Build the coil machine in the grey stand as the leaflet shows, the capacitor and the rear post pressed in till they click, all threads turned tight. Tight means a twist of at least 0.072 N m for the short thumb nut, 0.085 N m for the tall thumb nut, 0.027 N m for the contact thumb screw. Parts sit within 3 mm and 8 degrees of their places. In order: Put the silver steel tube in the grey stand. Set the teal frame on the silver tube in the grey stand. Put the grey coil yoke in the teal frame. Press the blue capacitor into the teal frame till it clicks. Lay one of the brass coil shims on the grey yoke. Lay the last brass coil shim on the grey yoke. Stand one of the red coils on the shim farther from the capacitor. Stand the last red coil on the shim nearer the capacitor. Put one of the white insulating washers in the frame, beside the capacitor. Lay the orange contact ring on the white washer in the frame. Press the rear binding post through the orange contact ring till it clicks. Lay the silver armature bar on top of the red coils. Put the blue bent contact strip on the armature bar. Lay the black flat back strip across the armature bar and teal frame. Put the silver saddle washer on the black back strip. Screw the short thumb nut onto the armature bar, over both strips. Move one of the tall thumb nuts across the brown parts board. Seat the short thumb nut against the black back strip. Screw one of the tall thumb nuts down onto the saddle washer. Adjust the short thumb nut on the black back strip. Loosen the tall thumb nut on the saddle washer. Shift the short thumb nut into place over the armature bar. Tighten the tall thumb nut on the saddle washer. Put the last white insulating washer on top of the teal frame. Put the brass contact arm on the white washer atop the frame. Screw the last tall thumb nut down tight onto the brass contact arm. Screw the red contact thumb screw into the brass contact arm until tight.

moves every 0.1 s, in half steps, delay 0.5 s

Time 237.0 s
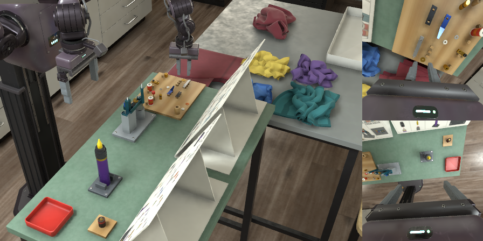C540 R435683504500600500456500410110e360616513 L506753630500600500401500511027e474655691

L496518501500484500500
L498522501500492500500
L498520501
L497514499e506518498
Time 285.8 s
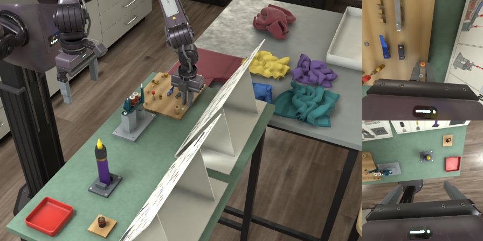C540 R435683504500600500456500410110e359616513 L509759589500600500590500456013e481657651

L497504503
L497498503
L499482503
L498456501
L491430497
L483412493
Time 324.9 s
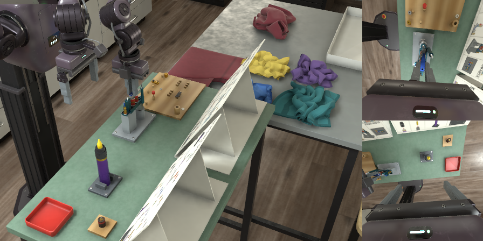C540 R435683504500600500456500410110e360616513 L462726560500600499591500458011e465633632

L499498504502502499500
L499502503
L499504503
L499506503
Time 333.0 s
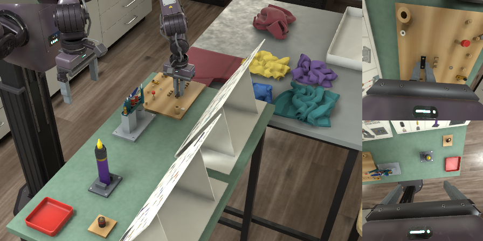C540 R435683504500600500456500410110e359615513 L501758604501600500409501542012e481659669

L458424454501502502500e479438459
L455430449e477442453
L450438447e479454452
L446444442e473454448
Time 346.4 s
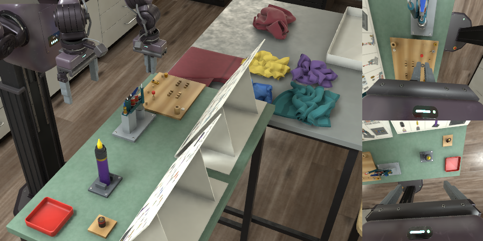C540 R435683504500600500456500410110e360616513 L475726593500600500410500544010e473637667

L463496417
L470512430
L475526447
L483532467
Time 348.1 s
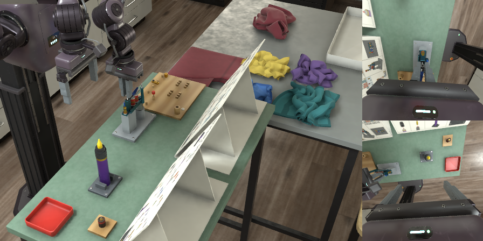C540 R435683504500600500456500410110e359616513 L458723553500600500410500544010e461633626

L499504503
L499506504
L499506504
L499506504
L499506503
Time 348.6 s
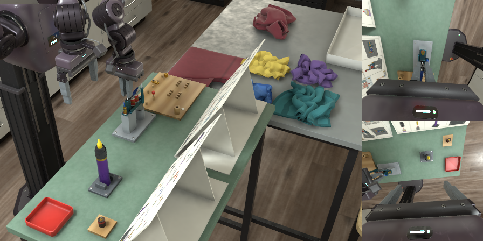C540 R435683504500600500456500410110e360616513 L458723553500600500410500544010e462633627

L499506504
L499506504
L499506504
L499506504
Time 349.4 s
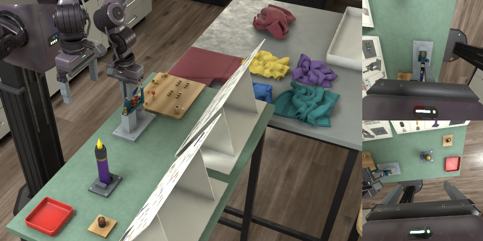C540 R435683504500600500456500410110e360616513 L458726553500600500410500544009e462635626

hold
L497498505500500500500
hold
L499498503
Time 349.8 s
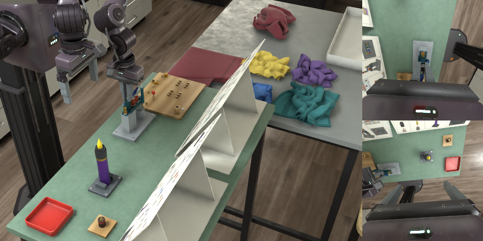C540 R435683504500600500456500410110e359616513 L458727553500600500410500544009e463635626

hold
L499488503
L499468504
L500452515500504500507e488472514
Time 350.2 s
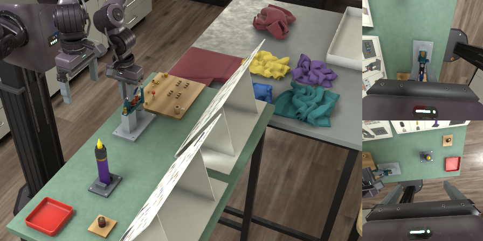C540 R435683504500600500456500410110e360616513 L458727554500600500410500544016e463635626

L502446533500514500500e491464532
L505458557500524500500e502470552
L510482579500534500500e513480569
L511506589500542500500e519490574
L511522587501544502500e520496569
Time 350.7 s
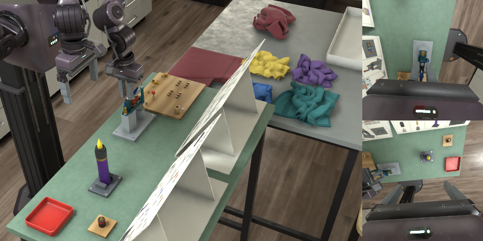C540 R435683504500600500456500410110e360616513 L458724554500600500410500544016e462634627

L508534579501544502500
L508542571500546500500
L506548565500546500500
L507554563500544500500
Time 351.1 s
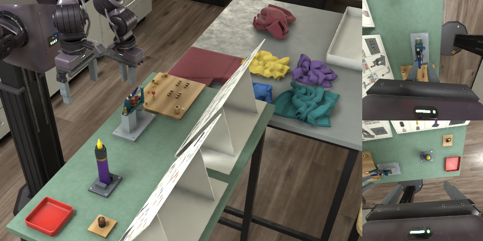C540 R434683504500600500456500410110e360616513 L460716565501600500419501559023e462627639

L506562559500544500500e512516526
L504572553500544500500
L503572543500538500500
L503568530500530500500
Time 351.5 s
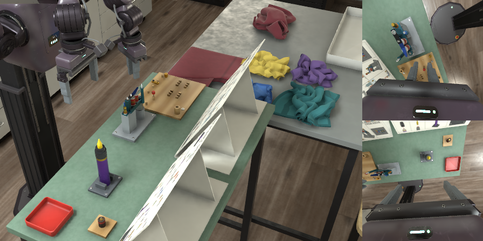C540 R435683504500600500456500410110e360616513 L462723582500600499444501583023e467627654

L502560518500520500500e525542492
L499548509500510500500e525544492
L499530504499504498500
L499512503499502498500
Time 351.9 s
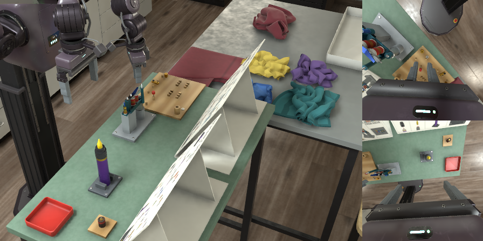C540 R435683504500600500456500410110e359616513 L464737594500600499476500597023e470631661

hold
hold
hold
hold
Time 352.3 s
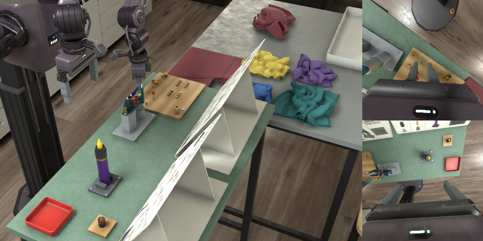C540 R435683504500600500456500410110e360616513 L464751599499600500492500600023e475639660

hold
L500498500
hold
hold
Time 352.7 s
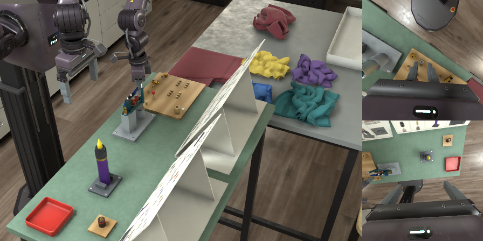C540 R435683504500600500456500410110e359616513 L464752599500600500493500600023e476640660

hold
L496514501
L496526499
L496528501
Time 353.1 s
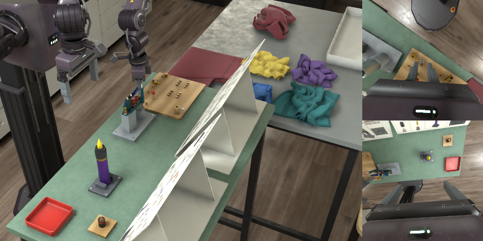C540 R435683504500600500456500410110e359616513 L464752599500600500493500600023e475640660

L499522503
L499512503
hold
hold
L499498503500500500485
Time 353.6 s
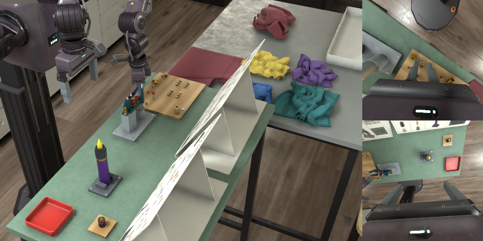C540 R435683504500600500456500410110e359616513 L464755598500600500493500600023e476642658

hold
hold
hold
hold
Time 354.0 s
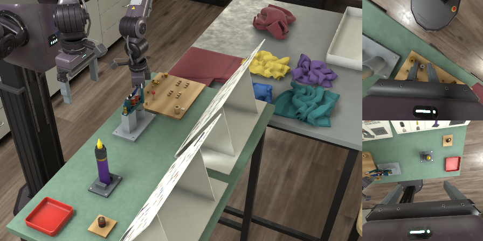C540 R435683504500600500456500410110e359616513 L464758598500600500493500600023e477644657

hold
L499500503500500500497
hold
hold
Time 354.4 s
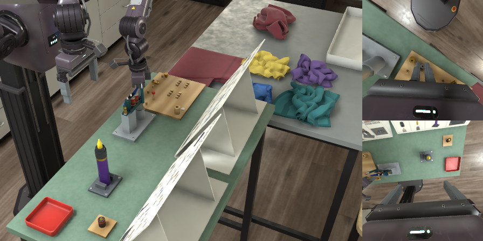C540 R435683504500600500456500410110e359616513 L464758598500600500493500600011e477644657

L498476501500500500495
L498452501500496500500
L499434498500476500500
L498424494500454500500e483468520
L496428489500440500500e485472511
L497438482500434500500
L497446478500432500500
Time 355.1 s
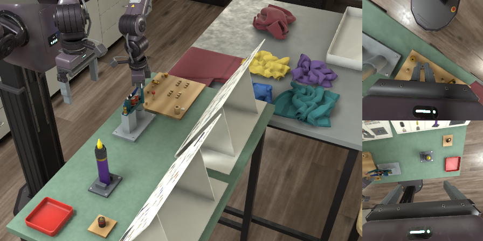C540 R435683504500600500456500410110e359616513 L464755598500600500493500600010e477643657

L498454473502432499500
L497460471502432499500
L495462470500432500500e495492477
L494466468500432500500e494492475
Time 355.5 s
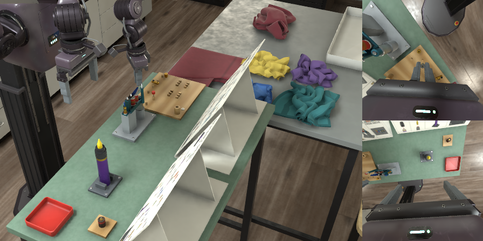C540 R435683504500600500456500410110e359616513 L464741597500600500463500593010e473636662

L496468466499432498500e497498470
L494472462499432498500e489488466
L496476459500432500500e484482461
L497480457500432500500e489492457
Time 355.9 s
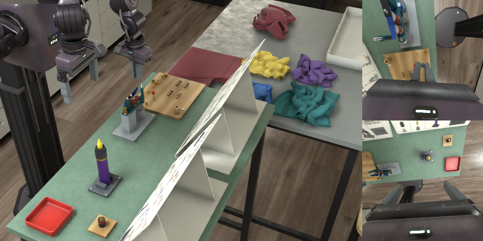C540 R435683504500600500456500410110e360616513 L463729590500600500417500556010e472635660

L496482453498432501500e486494456
L494486447498432501500e482492449
L495490443499434498500e484502444
L495498443499440498500e490514440
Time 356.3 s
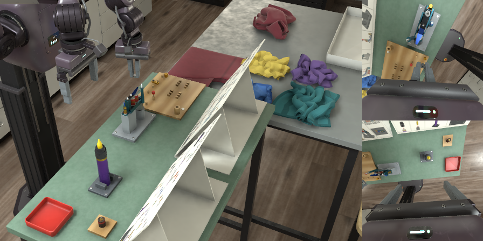C540 R435683504500600500456500410110e359616513 L462723581500600500400500507010e471632654

L493506445498450501500
L496514461498470501500
L498518482499488498500
L499512496
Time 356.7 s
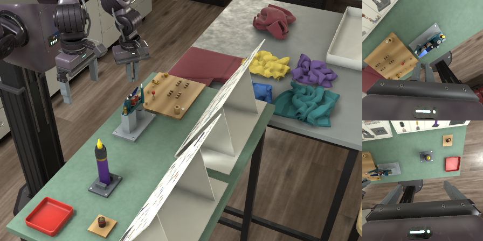C540 R435683504500600500456500410110e360616513 L462719570500600500410500456010e467630644

hold
hold
hold
hold
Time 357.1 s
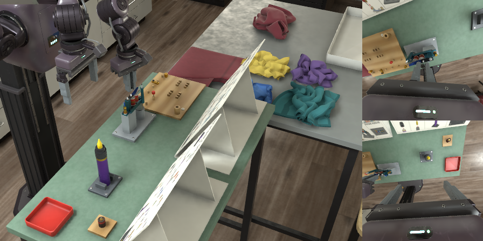C540 R435683504500600500456500410110e360616513 L461722559500600501428500431010e465634633

hold
L499500503
L499504504
L499506504
L499506503
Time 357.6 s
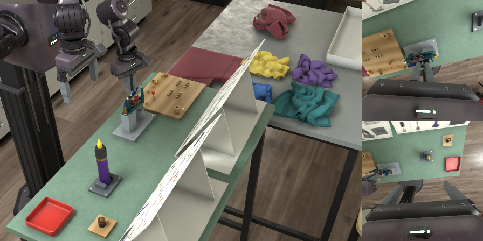C540 R435683504500600500456500410110e359616513 L461723558500600500428500431010e465635631

L499506503
L499506503
L499506504
L499506504
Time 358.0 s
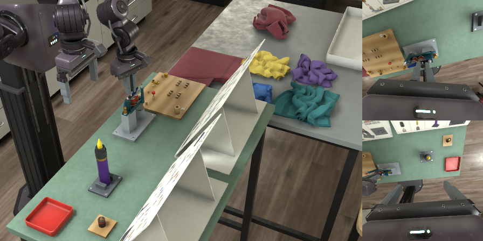C540 R435683504500600500456500410110e359616513 L461723558500600500428501431010e465635631

L499504504
L499506503
L499508503
L499498503
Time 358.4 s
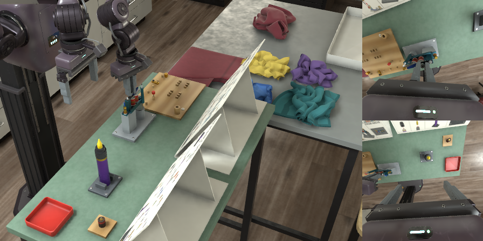C540 R435683504500600500456500410110e359616513 L461725558500600500428500431010e466636631

hold
hold
hold
hold
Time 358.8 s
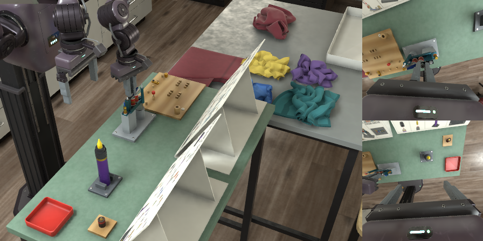C540 R435683504500600500456500410110e360616513 L461725558501600500428500431010e466636631

L499500504
L499500504500516500500
L499500504501558502500
L499500504501594502500e484480497
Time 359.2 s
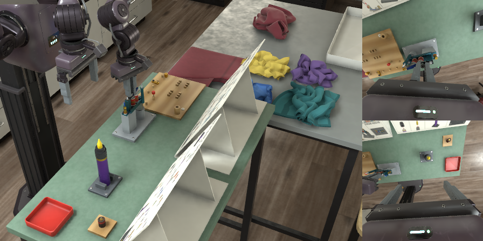C540 R435683504500600500456500410110e360616513 L461725558500600500428500431010e466636631

L499502503500606500500
L499502503500608500500e477476495
L499502504501608502500
L499502504501608502500e475476495
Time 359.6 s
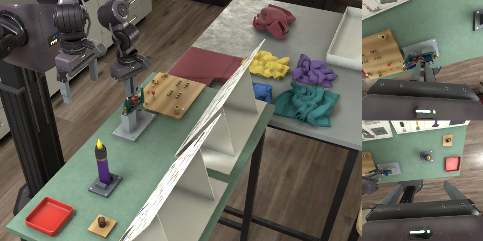C540 R435683504500600500456500410110e359616513 L461725558500600500425500434010e466636631

L499502503498608501500
L499502503498610501500
L499502503500610500500e470476491
L499502503500608500500
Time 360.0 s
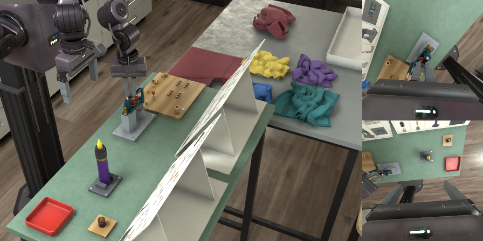C540 R435683504500600500456500410110e360616513 L461725558500600501400500505010e462631630

L499502503500608500500
L499502504500608500500e467480489
L499502504500608500500
L499502503500608500500e483492493
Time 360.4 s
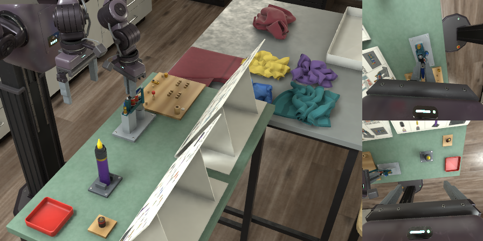C540 R435683504500600500456500410110e360616513 L461725559500600500437499578010e457625630

L499500503500608500500e499502496
L501500502501608502500e501504497
L501502502501608502500e503504497
L499500503498608501500e503502497
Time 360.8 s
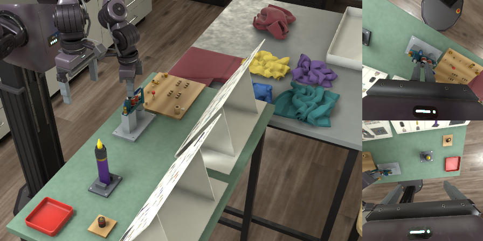C540 R435683504500600500456500410110e360616513 L461725559500600501515499599010e449620628

L499500503498608501500e501502497
L499500503500608500500e501504497
L499500503500608500500e501504496
L499500503500608500500e501502496
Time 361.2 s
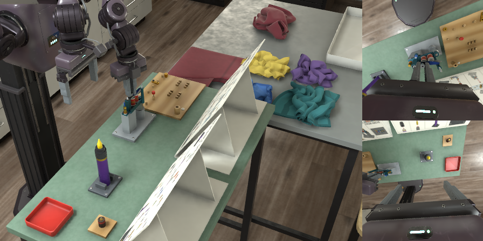C540 R435683504500600500456500410110e360616513 L461725559500600501583499556010e447618628

L499500503500608500500e503504497
L499500503501608502500e503504497
L499500503501608502500e503504497
L499500503500608500500
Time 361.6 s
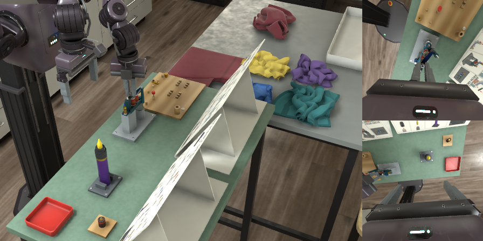C540 R435683504500600500456500410110e360616513 L461725559501600500597499476010e447618628

L499500503500608500500
L499500503500608500500
L499500503500608500500
L499500504500582500500
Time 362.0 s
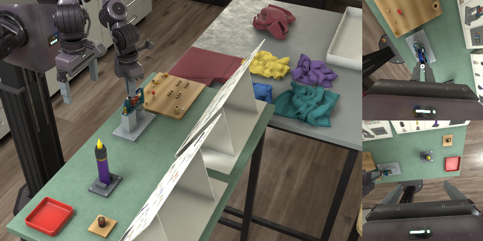C540 R435683504500600500456500410110e360616513 L461726558501600500556499417010e447618628

L501500504500516500500
L501500502500470500510
L499500503498476501507
L499500503498492501500
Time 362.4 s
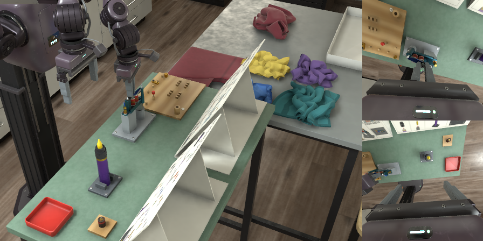C540 R435683504500600500456500410110e360616513 L461726558500600500467500406010e442616627

L499500503500498500500
hold
hold
hold
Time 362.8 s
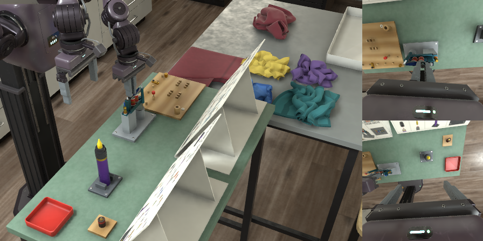C540 R435683504500600500456500410110e360616513 L461726558500600500443500418010e440615626

hold
hold
hold
L497498505
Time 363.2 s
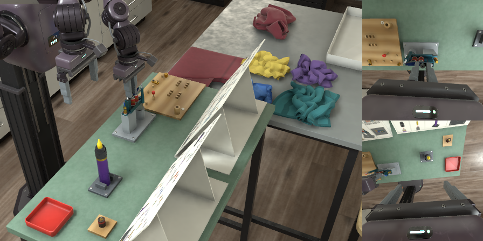C540 R435683504500600500456500410110e360616513 L461726558500600500449500414017e440615626

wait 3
L499492504
L499486504500492500500
L499488503500456500500
L499494503500418500500
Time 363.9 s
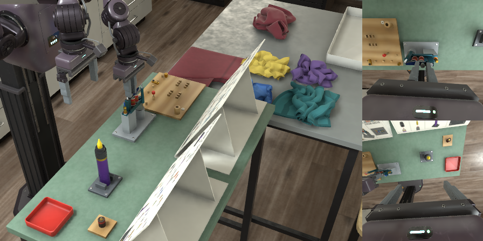C540 R435683504500600500456500410110e360616513 L461726559500600500449500414017e440615627

L499500504500400500500
L501500502499396498500
L499500503499396498500
L497498503500398500500
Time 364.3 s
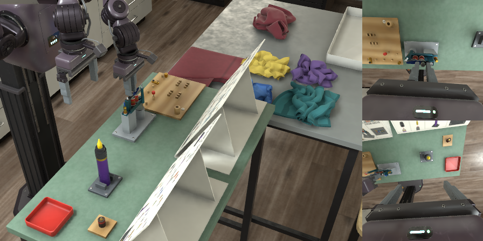C540 R435683504500600500456500410110e360616513 L461724559500600500456500410017e440615627

L499498503500398500500
L499498503499396498500
L499500504499396498500
L499500504500398500500
